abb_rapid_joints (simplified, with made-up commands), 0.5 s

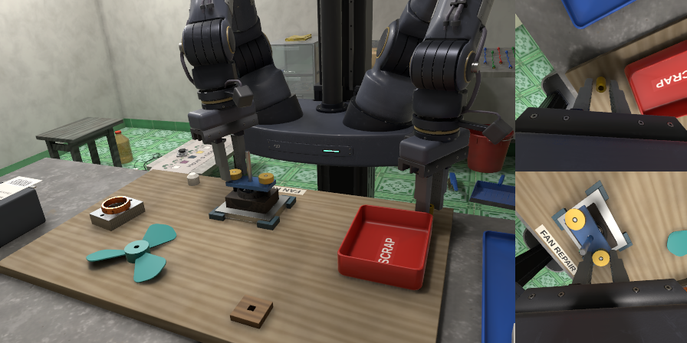R joints -41 44 -26 97 5 47 134, 458 -34 95, 0 8 -100, 89 -45 -3, 25. L joints 19 27 7 115 -37 40 -103, 399 294 45, 0 0 -100, 87 -49 0, 26. Torso joints 541. Base. Camera 1042 336 386, -80 -44 -40, -44 89 -9
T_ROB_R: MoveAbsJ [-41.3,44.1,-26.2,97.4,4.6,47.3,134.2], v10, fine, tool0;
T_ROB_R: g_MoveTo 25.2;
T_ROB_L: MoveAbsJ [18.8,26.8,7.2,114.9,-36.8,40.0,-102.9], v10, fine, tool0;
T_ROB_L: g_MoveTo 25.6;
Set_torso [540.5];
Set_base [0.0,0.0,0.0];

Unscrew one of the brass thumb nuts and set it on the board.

T_ROB_R: MoveAbsJ [-34.8,42.3,-16.8,97.3,-4.2,47.3,103.8], v80, fine, tool0;
T_ROB_R: g_MoveTo 12.5;
T_ROB_L: MoveAbsJ [20.3,21.9,11.2,114.4,-34.3,45.4,-112.7], v40, fine, tool0;
Set_base [-0.1,-0.1,0.0];
